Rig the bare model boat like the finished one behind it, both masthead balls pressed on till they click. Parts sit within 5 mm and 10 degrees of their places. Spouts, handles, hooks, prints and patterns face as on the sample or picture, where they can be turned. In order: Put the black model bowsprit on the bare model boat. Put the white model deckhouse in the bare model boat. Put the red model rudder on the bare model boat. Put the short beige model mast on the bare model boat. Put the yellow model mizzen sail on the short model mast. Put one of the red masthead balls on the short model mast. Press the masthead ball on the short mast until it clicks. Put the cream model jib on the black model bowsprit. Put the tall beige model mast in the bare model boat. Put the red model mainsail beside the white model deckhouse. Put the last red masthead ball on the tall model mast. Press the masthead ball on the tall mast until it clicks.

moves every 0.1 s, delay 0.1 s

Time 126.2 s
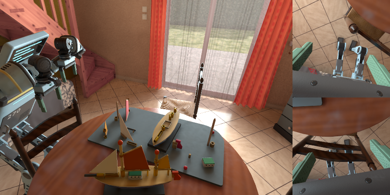C531 R381626434500600500480500402110e336593375 L376623510500600499480500402110e368596582

hold
R500498500e502502500 L500498500
R499493500e507506500 L500493500e506502497
R499486500e509504501 L499486500e509501496
R500481500e508498502 L500481500e508495495
R500476500e507493504 L500476500500500499500e506490495
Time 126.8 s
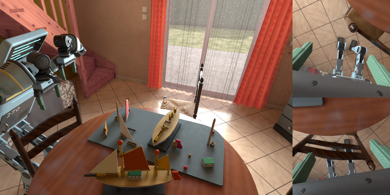C531 R381622434500600500480500402110e338595375 L375618510500600499480499402110e369596581

R499472500e506490506 L500472500e505486494
R500471500500500499500e504487506 L499472500e503484494
R500476500e502485504 L500476500e501484496
R500479500e500483503 L500479500e499482498
R500479500e499481503 L500479500e498480499
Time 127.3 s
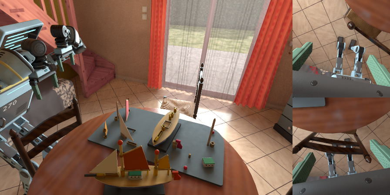C531 R380607434501600500480500402110e341589378 L375604510501600499480499402110e371588578

R500479500e498479502 L500479500e497479500
R500478500e497478502 L500478500e496478500
R500480500e497479502 L500479500e496479500
R500481500e498481502 L500481500e497481500
R500480500e497480502 L500481500e497480500
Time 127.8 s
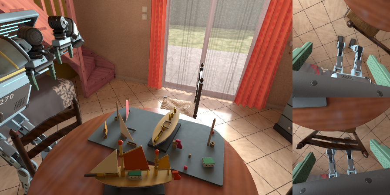C531 R380596434501600500480500402110e340578379 L375593510501600499480499402110e370576578

R500481500e497480502 L500481500e497481500
R500483500e497481502 L500482500e497482500
R501487500e498484501 L501486500e498485501
R502494500500500501500e499489500 L502493500500500501500e498489502
R502500500 L502499500
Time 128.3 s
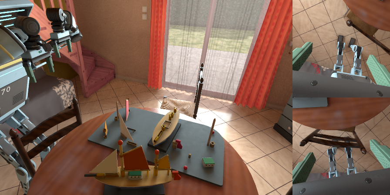C531 R380587434501600500480500402110e338568380 L375584510501600499480499402110e368567578

L501502500
hold
hold
hold
B500501499
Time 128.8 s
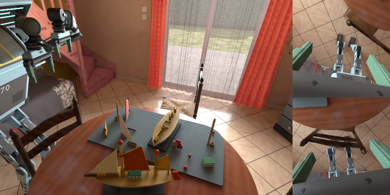C531 R381588434500600500480500402110e338567380 L376584510500600499480499402110e368566578

B501504496
B503510490
B505516484
B506522478
B507527474
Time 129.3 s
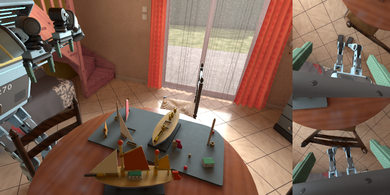C531 R381587435500600500476500403110e337567382 L379584510500600499476500403110e372565579

L500500501 B508530470
B509532467
B510534465
B511535464
B511535464
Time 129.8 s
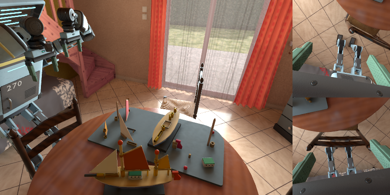C531 R383587437500600500466500406110e333567390 L388584513500600499466499406110e391565581

B510534466
B508531469
B507528472
B507524476
B506519481
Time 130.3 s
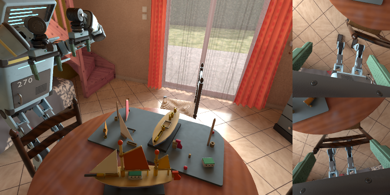C531 R385587440500600500454500411110e329567399 L401584514500600499454499411110e410565582

B504513487
B502507493
hold
B500500499
B500501498
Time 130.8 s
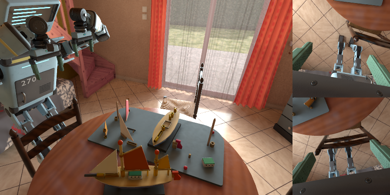C531 R386587440500600500451500413110e329567402 L404584514500600499451499413110e418565581

R500500500 B500503497
B501505496
B501506495
B502506494
B502506494
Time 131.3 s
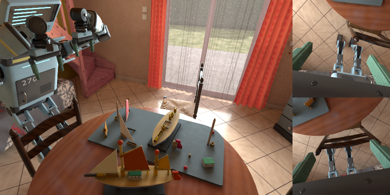C531 R386587441500600500450500414110e328567403 L405584514500600499449499414110e419565581

B502507493
B502508492
B502509491
B502509491
B503509490
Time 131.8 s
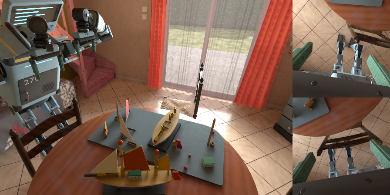C531 R387587441500600500447500415110e328567405 L408584514500600499447499415110e424565580

B503510490
B503510490
B503510490
B503511489
B502511489
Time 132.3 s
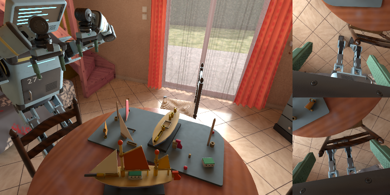C531 R388587442500600500444500417110e327567407 L412584513500600499444499417110e430565579

B502510490
B503510491
B503510491
B502509490
B502508491
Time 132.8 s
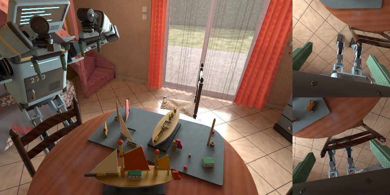C531 R389587442500600500441500419110e327567410 L415584513500600499441499419110e436565579

B502508492
B502507493
B502507493
B502506494
B501505495
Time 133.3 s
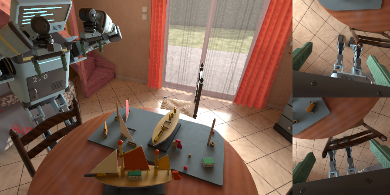C531 R389587443500600500439500421110e326567413 L418584512500600499438499421110e441565577

B501504496
B501503497
hold
B500501499
hold
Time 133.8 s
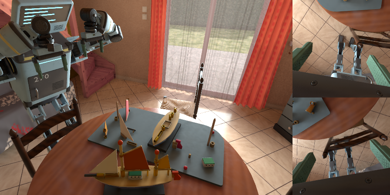C531 R389587443500600500438500422110e326567414 L419584512500600499437499422110e443565577

hold
hold
B500501499
B501502498
B501502498
B501502498
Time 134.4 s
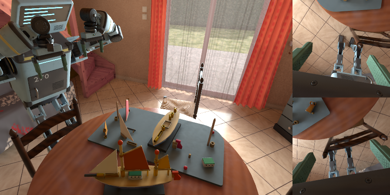C531 R389587443500600500437500422110e326567414 L419584512500600499437499422110e443565577

B500503497
B500503497
B501503497
B501503497
B501504496
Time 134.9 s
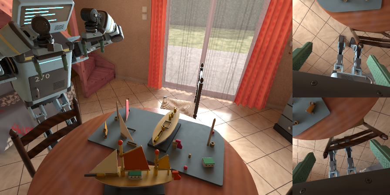C531 R389587443500600500437500423110e326567415 L420584512500600499436499423110e445565576

B501504496
B501504496
B501504496
B501504495
B501505495
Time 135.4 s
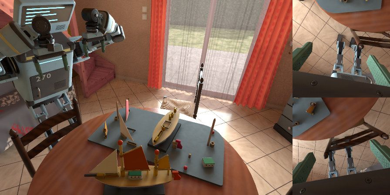C531 R390587443500600500435500424110e326567416 L421584512500600499435499424110e447565576

B501505495
B502505495
B502505495
B501505495
B501505495
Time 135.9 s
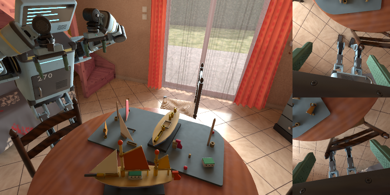C531 R390587443500600500434500425110e326567417 L423584511500600499434499425110e450565575

B501506495
B502506495
B500498502
hold
hold
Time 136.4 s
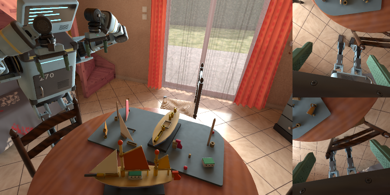C531 R391587444499600500433499426110e326567418 L425584512499600499433499426110e452565574

hold
hold
hold
hold
hold
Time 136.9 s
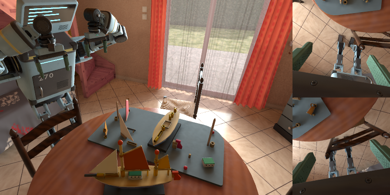C531 R391587444500600500433500425110e326567418 L424584511500600499433499426110e452565574

hold
hold
hold
hold
hold
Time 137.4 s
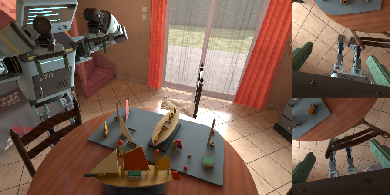C531 R390587443500600500433500425110e326567418 L424584511500600499433499426110e452565574

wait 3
B499497503
B499495505
B499495505
B499496503
B500502498
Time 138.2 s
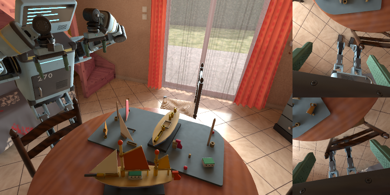C531 R390587443500600500434500425110e326567417 L423584511500600499434499425110e450565575

B500506494
B499507492
B498507490
B497509486
B496511482
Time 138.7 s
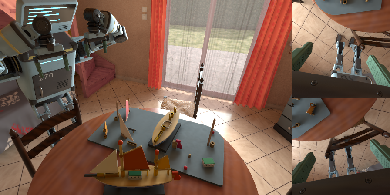C531 R390587444500600500433500426110e325567419 L424584512500600499433499426110e452565574

B495513479
B494516476
B494518472
B493520469
B493522466
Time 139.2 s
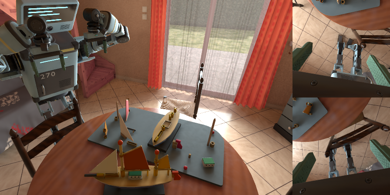C531 R384587446500600500427500432110e317567427 L424584510500600500427499432110e457565570

B492525463
B491527460
B491528458
B491529455
B490531452
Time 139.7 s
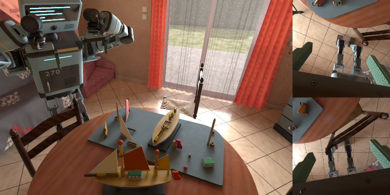C531 R375587451500600500418500443110e307567441 L424584509500600500418499443110e466565564

B489533450
B489534448
B489536446
B489537444
B488538443
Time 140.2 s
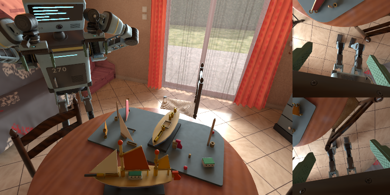C531 R365587459500600500408500460110e296567462 L424584507500600500408499460110e475565552

B488538442
B488539441
B488540439
B488541438
B488541438
